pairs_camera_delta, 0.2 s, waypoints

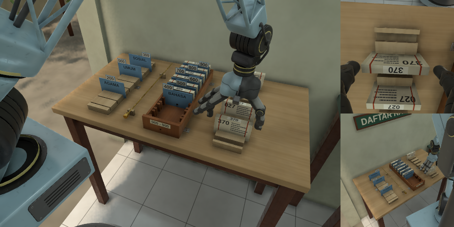R 213 14 789, 1 76 64, -92 -25 32, 139, tips 0 -82 176, 30 123 158, 0 80 179, -30 124 157. Base. Camera 613, -2 -76 -64

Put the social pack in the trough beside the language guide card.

position x=+0 y=+10 z=+8 rotation rx=+0.0 ry=+0.1 rz=-0.1 grip=-13 thumb thumb_x=+0 thumb_y=+9 thumb_z=+0 index index_x=+0 index_y=+1 index_z=-1 middle middle_x=+0 middle_y=-7 middle_z=-1 ring ring_x=+0 ring_y=+0 ring_z=+0 | base forward=+0 left=+0 turn_left=+0.0
